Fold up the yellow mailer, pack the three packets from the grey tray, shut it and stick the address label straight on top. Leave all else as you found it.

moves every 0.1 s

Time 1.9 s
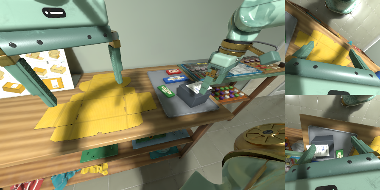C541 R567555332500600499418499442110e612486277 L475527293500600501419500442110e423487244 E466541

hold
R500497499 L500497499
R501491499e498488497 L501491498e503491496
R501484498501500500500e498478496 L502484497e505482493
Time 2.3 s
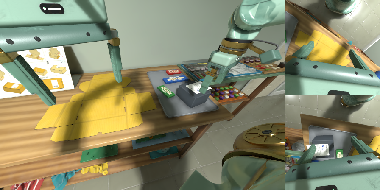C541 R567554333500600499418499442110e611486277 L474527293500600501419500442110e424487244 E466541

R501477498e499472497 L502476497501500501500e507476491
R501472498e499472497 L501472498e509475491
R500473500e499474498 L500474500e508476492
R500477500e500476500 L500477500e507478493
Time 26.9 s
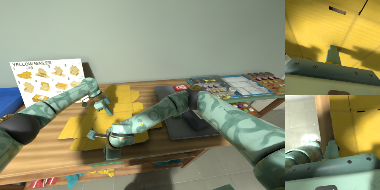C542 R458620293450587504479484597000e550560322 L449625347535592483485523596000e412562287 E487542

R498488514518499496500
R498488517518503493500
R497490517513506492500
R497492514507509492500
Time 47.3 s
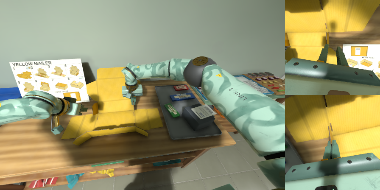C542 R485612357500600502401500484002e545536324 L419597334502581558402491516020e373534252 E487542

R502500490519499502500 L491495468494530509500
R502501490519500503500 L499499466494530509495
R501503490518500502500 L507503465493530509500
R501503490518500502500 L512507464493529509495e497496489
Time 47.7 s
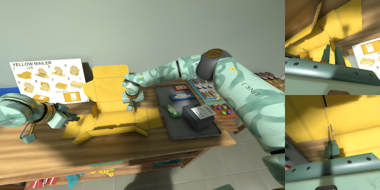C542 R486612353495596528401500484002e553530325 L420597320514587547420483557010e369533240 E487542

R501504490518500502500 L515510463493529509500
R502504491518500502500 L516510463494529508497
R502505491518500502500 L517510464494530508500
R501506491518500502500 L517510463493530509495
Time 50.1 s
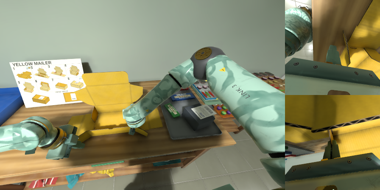C542 R487616347489573567401500483002e547529324 L430620297518597518485485598000e369537244 E487542

L487527510500500500509
L476508517500500500523
L476496524
L484494530500500500540
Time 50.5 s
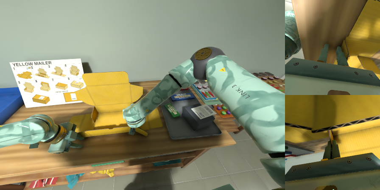C542 R487616347489573567401500483002e547529324 L422624305518597517485485598040e370540245 E487542

L501495530500500500531
L518497527500500500510
L529497522
L532497518501500500494
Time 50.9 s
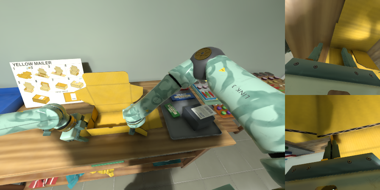C542 R487616347489573568401500484002e547529324 L429622315518597517485486598060e374539255 E487542

L531498511e516496526
L528500505500500500493
L526500503
L523500502500500500463
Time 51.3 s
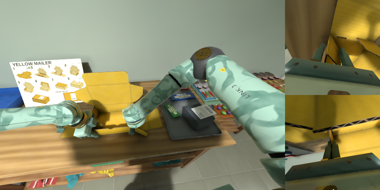C542 R487616347489573568401500484002e547529324 L440622318518597517485485598032e381538265 E487542

L515501496
R499505499 L508500492501500499500
L505500493501500498497
hold
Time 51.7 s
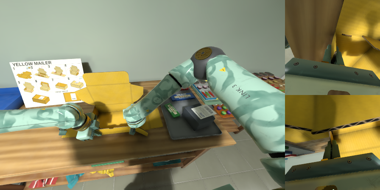C542 R487616348489573568401500484002e547528324 L443622315518597518485485598010e382538267 E487542

hold
L502500501500501499536
L501499506
L497499511500500500523
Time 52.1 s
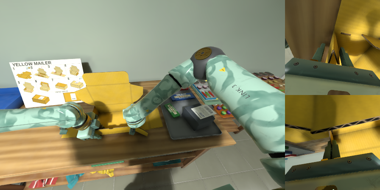C542 R487616347489573568401500484002e547528324 L443622317518597517485485598053e382538267 E487542

L488499507
L480499501500500500507
L475500497
L475496497
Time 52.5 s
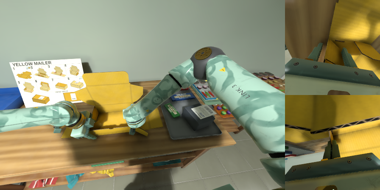C542 R487616347489573568401500484002e547528324 L435622317518597517485485598060e379538263 E487542

L478478495
L480459495500499500496
L477455498499493500500
L470464502497485500491
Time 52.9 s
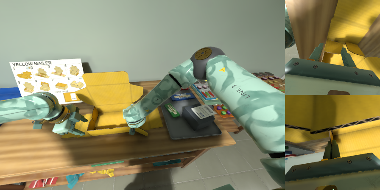C542 R487616348489573568401500484002e547529324 L426607316517597518478486597047e374532253 E487542

L465481507495477501500e496484488
L463495512493471501490
L463503514493469501500
L463505514494468501491
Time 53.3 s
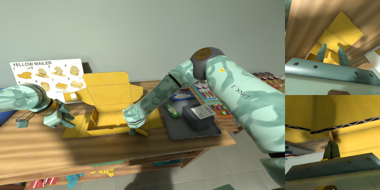C542 R487616348489573568401500484002e547529324 L410605320510598515441494581028e373528251 E487542

L463505514494469501500
L463505514494469501491
L464508514494469501500
L467511515494469501491
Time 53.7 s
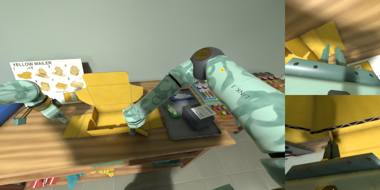C542 R487616348489573568401500484002e547529324 L395608325504599509411499547010e374528254 E487542

L471517516494469501500
L474522516494469501490
L476527516495469501500
L480526515495471501500
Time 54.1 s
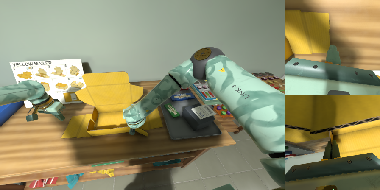C542 R487616348489573568401500484002e547529324 L384617332501600502400501503000e380533263 E487542

L488518510497481501500
hold
hold
hold
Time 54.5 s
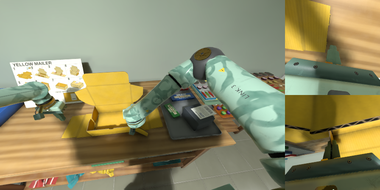C542 R487616348489573568401500484002e547529324 L382620334500600500400500492000e382536268 E487542

hold
hold
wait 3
L500511500
L501520501
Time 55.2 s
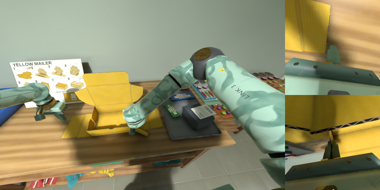C542 R487616348489573568401500484002e547529324 L382623333500600500400500492000e383537268 E487542

L501518501
L501509501
L500505500
L500505500
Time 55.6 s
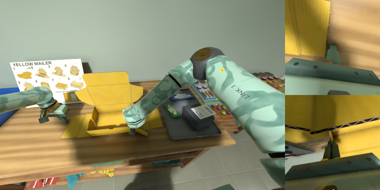C542 R487616348489573568401500484002e547529324 L382627334500600500400500492000e384540269 E487542

L500503500
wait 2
L503502500
L506500501
L509500501
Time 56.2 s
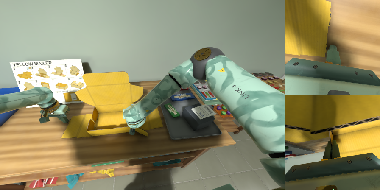C542 R487616348489573568401500484002e547529324 L383627334500600500400500492000e384540269 E487542

L508500501
L505500501
L505500501
L505498501
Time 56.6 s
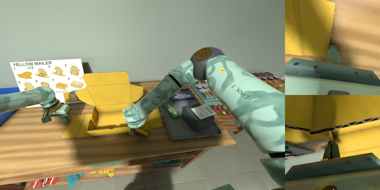C542 R487616348489573568401500484002e547529324 L385627334499600500400499492000e384539270 E487542

L504497501
hold
hold
hold
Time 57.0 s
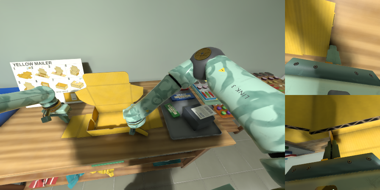C542 R487616348489573568401500484002e547529324 L385626334499600500400499492000e384539270 E487542

L504498501
L505496501500502499500
L505493501500504499500
L505491501501505498500
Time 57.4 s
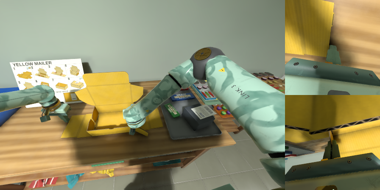C542 R487616348489573568401500484002e547529324 L385624334499600500400499495000e384538270 E487542

L504493501508505498500
L504495502515505499500
L504496501519505499500
L504495502520505498500
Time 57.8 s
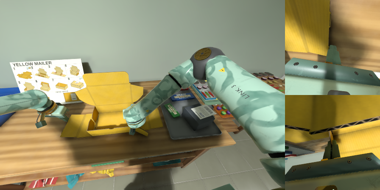C542 R487616348489572568401500484002e547529324 L385622335499598521400499501000e378537261 E487542

L504496502520505497500
L504496502519503497500
L505496501514499497500
L505495500509495496500
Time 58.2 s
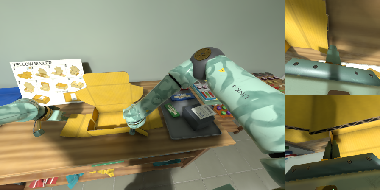C542 R487616348489572568401500484002e547529324 L385621335501591542400500502000e372538250 E487542

L505496500507492495500
L505496500506492495500
L505496500504492495500
L505494500502492494500
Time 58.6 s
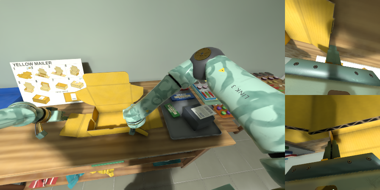C542 R487616348489572568401500484002e547529324 L386620335501587549401506492000e370538246 E487542

L505494500501492493500
L504494500500493492500
L504498499497497489500
L504503499494502485500
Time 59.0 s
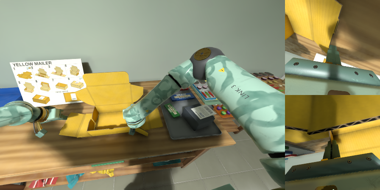C542 R487616348489572568401500484002e547529324 L387618334509588547403519483000e370538245 E487542

L504505499493504483500
L506504500493505483500
L512497501494505484500
L518490503495504486500
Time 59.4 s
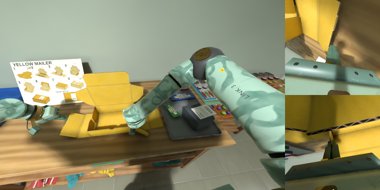C542 R487616348489572568401500484002e547529324 L390618334532587538409540486000e371542246 E487542

L523487503496503487500
L522487504497503489500e503499508
L520492503497503490500e504500509
L518497503497503492500
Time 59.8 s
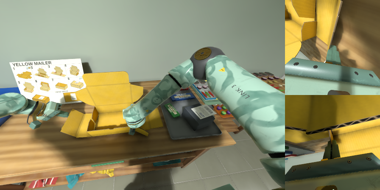C542 R487616347489573568401500484002e547529324 L398614335546582533416552487000e372542250 E487543

L515508502497502493500
L512518502497503494500
R499503501498499500500 L509522501498502495500e506520508
R499501502496499500500 L507518501500501496500e503520501
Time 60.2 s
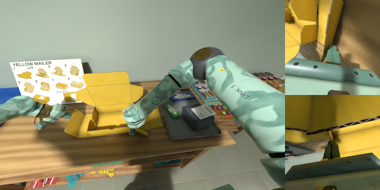C542 R487616347489573568401500484002e547529324 L402620336553580529420558488000e374547254 E487542

R499499502495499500500 L507505501501500496500e501515497
R499498502495499500500 L508492501501500494514e499510496
L509486502501500493500e499506496
R499499501 L509488501501500492529e500506497
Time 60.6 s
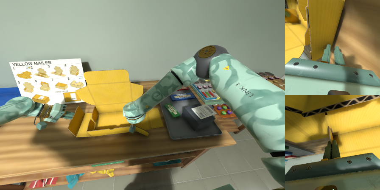C542 R487615348490576564401500484002e549528324 L404617336560575530425565489028e374552252 E487543

L508490501501500492500e501507497
L507492501501500493520e501508498
L510494501e501508498
L513493502500500498508e500504498
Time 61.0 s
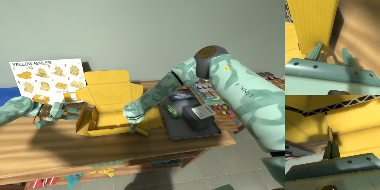C542 R487615348490576564401500484002e549528324 L408614337565569531430571489070e374555251 E487542

L521491502
L527491503500499501496
L528492503
R499500500 L526494503500500503494
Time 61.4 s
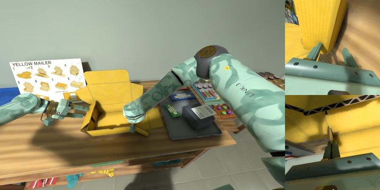C542 R487615348490577563401500484002e549528324 L418610338565569531430570489061e374554251 E487542

L525495503499501508500
L525496503498501514493
L525497503497500518500
L522499502497500518500
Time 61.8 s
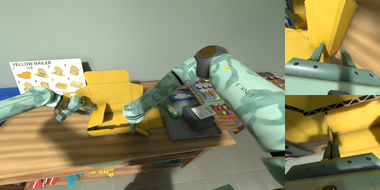C542 R487615348490576564401500484002e549528324 L428608340550582529417555487053e376548257 E487542

L514499501499500512500
hold
hold
L500501500
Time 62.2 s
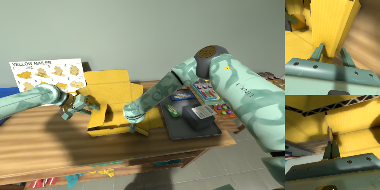C542 R487615348490576564401500484002e549528324 L430608340544585528414549487054e378545260 E487542

L501501500499500501503
L504504498499500505500
L506507496499499509500
L506509497500498511497
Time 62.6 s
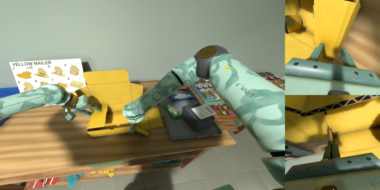C542 R487615348489577563401500483002e549528324 L432609339536589527410541485055e379543262 E487542

L504509499502498511500
L502512499503498510500
L501514499503499509500
L500515499504499509500
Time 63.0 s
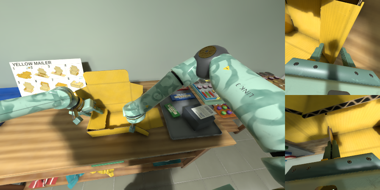C542 R487615348489577563401500483002e549528324 L433614339523592532406529484054e381542265 E487542

L499514500505498510493e506498507
L499513499505498511500
L498513499505499511490
L496512499505499512500
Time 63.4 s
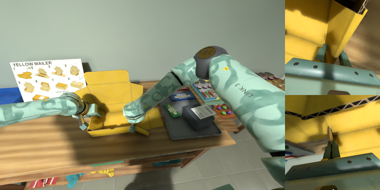C542 R487615348490576564401500484002e549528324 L432619339508592539403515484037e382542268 E487542

L497510499505499512490
L495506499504499510490
L495505499502500507490
L494503499501500502490
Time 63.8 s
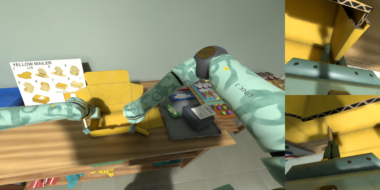C542 R487615348490576564401500484002e549528324 L430621339495590544401503483019e384543270 E487542

L495501499501500498491
L494500499500500497491
L496500499500500497494
L498500500500500498494
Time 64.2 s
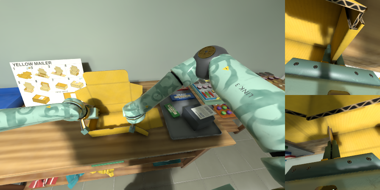C542 R487615348489576564402500483002e549528324 L428621339497590544402505483011e383543268 E487542

L499500499500500498494
L499500499499500501500
L500501499499500503500
L500501500499500503500
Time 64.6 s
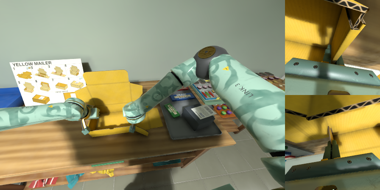C542 R487615348489576564401500483002e549528324 L428621339493590544401500483009e384543269 E487542

hold
hold
L500504499499500500508
L500508499
L500512499
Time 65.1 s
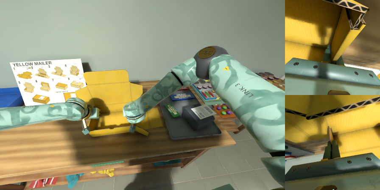C542 R487615348489577563401500483002e549528324 L428621339492590543401500484010e384543270 E487542

L500516499500500499508
hold
L500509500
hold
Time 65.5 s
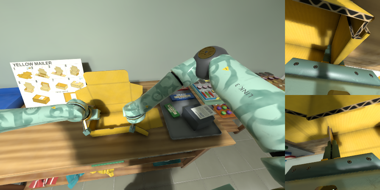C542 R487615348489577563401500483002e549528324 L428623339493590543401500484010e384544270 E487542

hold
hold
hold
L500510500
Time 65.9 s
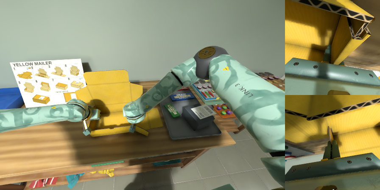C542 R487615348489576564401500483002e549528324 L428624339493590543401500484010e384544270 E487542

L500512500
L500512500
hold
hold
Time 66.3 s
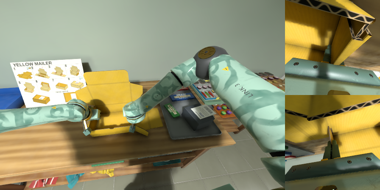C542 R487615348489576564401500483002e549528324 L428624339493590543401500484010e384545270 E487542

hold
L500511500
hold
hold
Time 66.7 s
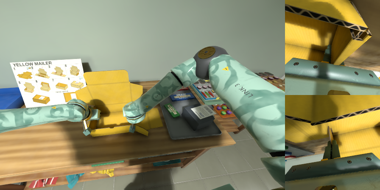C542 R487615348489576564401500483002e549528324 L428624339493590543401500484010e384545270 E487542

hold
R500499501500500500532 L500505500501500500490
R501497499 L500501500
R502489493 L500500500
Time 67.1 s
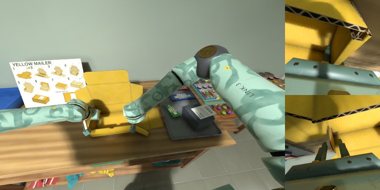C542 R487614347489576564401500483034e549527324 L428624338493590543401500484009e384544269 E487542

R502481485
R502477480
R503477480499502501496 L499500499
R503479482495510505500 L493500499
